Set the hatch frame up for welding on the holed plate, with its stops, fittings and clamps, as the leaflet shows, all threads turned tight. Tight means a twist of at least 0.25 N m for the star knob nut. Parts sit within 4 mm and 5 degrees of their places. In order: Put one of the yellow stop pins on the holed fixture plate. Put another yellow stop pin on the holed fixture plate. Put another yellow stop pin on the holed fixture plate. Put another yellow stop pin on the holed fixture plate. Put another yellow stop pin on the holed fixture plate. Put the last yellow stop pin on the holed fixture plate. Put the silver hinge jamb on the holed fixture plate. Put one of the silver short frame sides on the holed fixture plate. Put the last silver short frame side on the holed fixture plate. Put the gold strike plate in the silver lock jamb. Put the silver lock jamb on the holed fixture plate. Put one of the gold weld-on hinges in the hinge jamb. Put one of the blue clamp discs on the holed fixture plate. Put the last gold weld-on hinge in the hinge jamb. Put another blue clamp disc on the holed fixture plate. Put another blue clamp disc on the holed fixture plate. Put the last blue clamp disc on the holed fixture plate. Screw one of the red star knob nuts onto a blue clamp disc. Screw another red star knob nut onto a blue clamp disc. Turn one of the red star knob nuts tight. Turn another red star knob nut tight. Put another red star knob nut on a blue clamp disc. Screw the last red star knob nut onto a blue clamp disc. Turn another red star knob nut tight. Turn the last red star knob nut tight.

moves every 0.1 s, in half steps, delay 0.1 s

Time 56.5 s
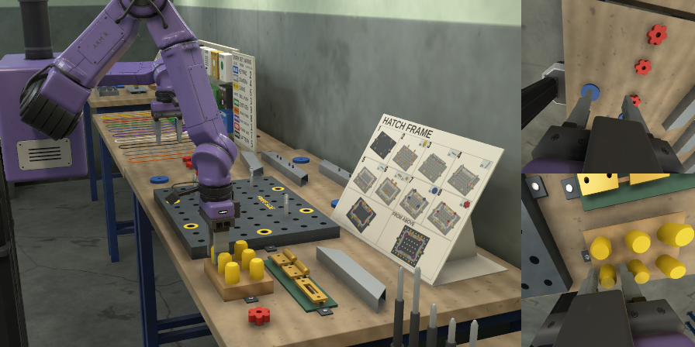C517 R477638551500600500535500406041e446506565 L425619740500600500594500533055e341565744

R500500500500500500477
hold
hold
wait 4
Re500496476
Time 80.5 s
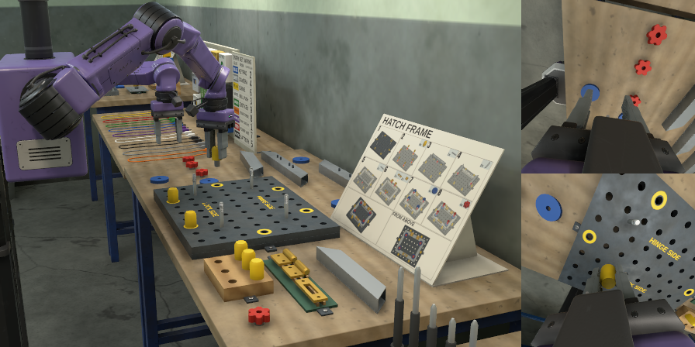C517 R468616676500600499589499454027e446532604 L425619740500600500594500533055e341565744

R494546546
hold
hold
hold
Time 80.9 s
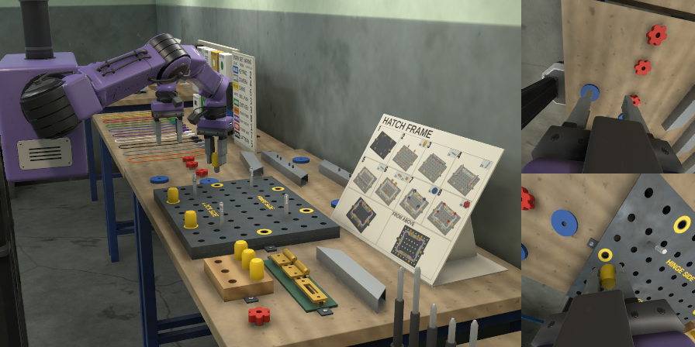C517 R467623684500600499590500457027e447541607 L425619740500600500595500533055e341565744

hold
R500500506
R500502508e501516504
R498516510e505532506
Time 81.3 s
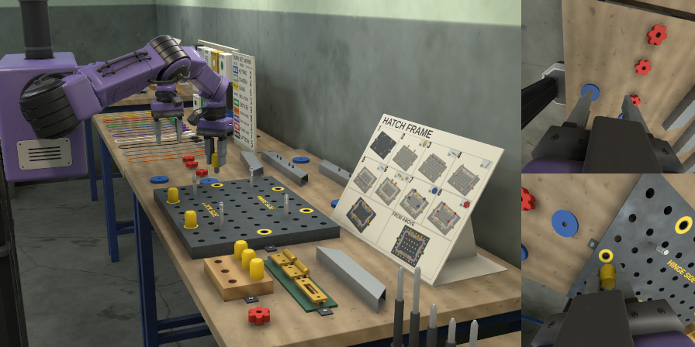C517 R467623685500600500590500457027e447542608 L425619740500600500594500533055e341565744

R498534510e508546506
R498546507e511554506
R498548504e510548502
R500536503e507536499
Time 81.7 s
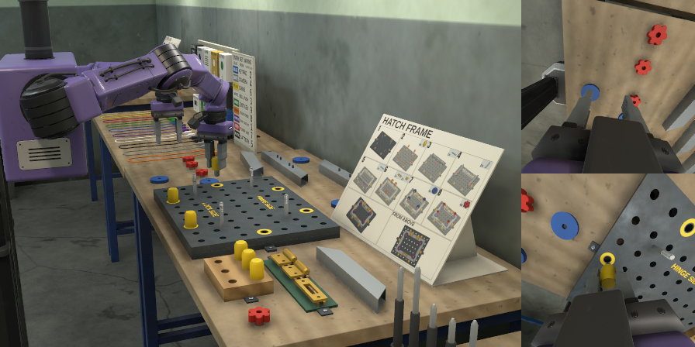C517 R466627686500600500590500457027e447547608 L425619740500600500595500533055e341565744

hold
hold
hold
hold
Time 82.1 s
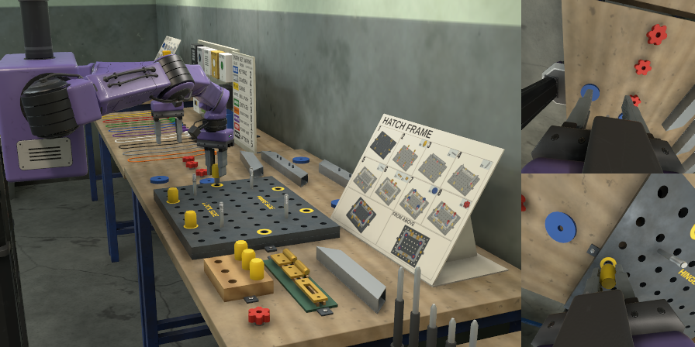C517 R467631687500600500590500457027e448552608 L425619740500600500594500533055e341565744

hold
R500500497
R500502497
R500506497
R500510497
R500512500
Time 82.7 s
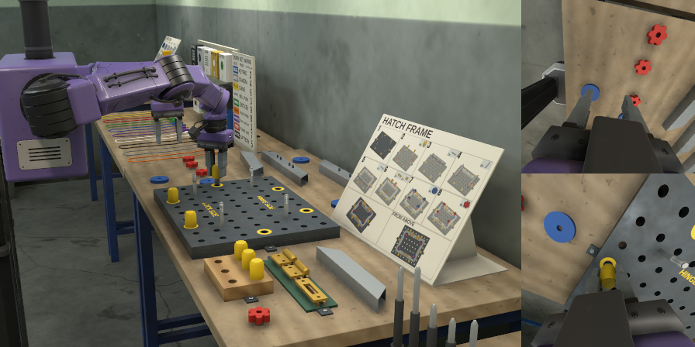C517 R467632686500600500590500457027e449552608 L425619740500600500594500533055e341565744

R500512500
R500512500
R501514499
R500514497
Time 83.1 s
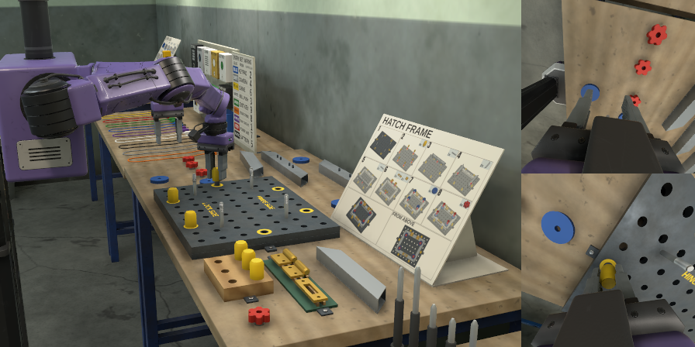C517 R467634686500600500590500457027e448553608 L425619740500600500594500533055e341565744

R500514497
R499514499
R500514500
hold
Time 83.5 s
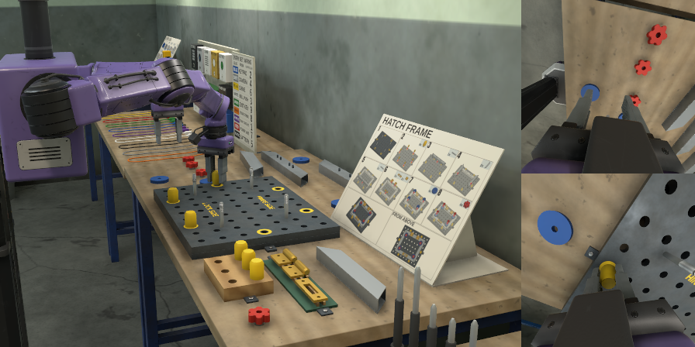C517 R467637686500600500590500457027e448555609 L425619740500600500594500533055e341565744

R500506500500500500513
hold
hold
hold
hold
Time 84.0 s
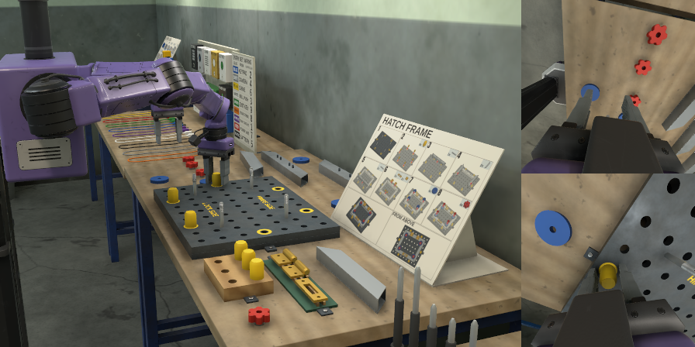C517 R467638686500600500590500457040e448555609 L425619740500600500595500533055e341565744

hold
R499484499
R500464497
R500430494
R502406487500498500500
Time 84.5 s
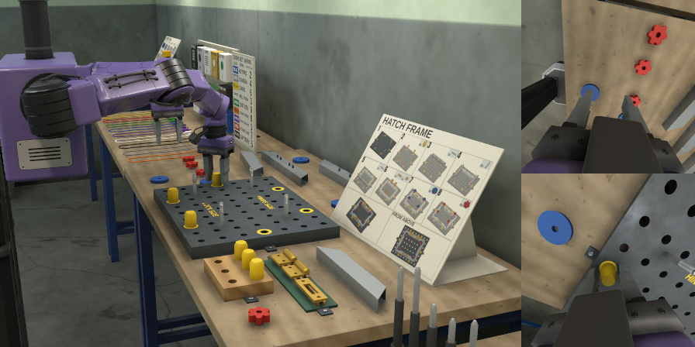C517 R467634686500600500590500457040e448552608 L425619740500600500594500533055e341565744

R506406465500494500500
R511424435500488500500e542430431
R518452396500482500500
R525476362499476501500
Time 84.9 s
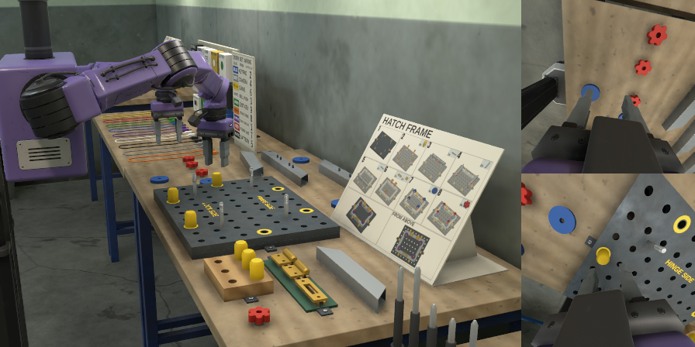C517 R468621679501600500592499461040e453541599 L425619740500600500594500533055e341565744

R527490338499472501500e562444352
R528496324499468501500e554454341
R527498320499468501500e545466333
R527500317499468501500e531476330
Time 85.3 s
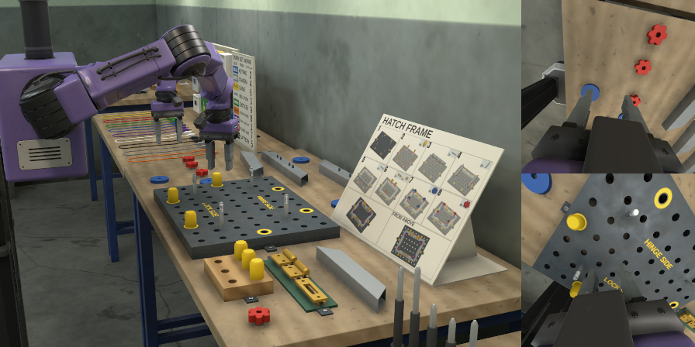C517 R472620654501600500597499475040e462533577 L425619740500600500595500533055e341565744

R527502317499468501500e518486328
R527502317499468501500e505496326
R527502317499468501500e492506327
R527502317499468501500e477512325
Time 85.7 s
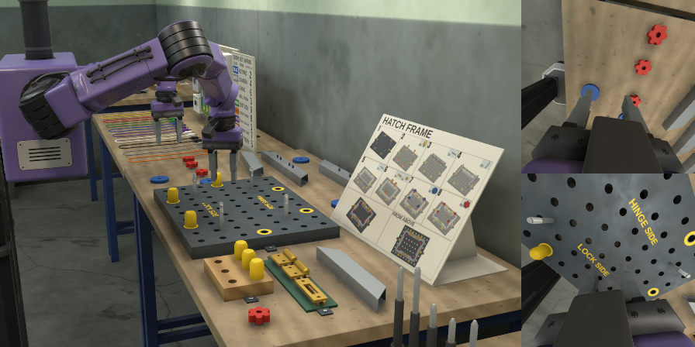C517 R477620627501600501600499492040e464531550 L425619740500600500595500533055e341565744

R527502317499468501500e463524324
R528502316499468501500e449534330
R530502317499468501500e434546332
R530504317497468500500e421554341
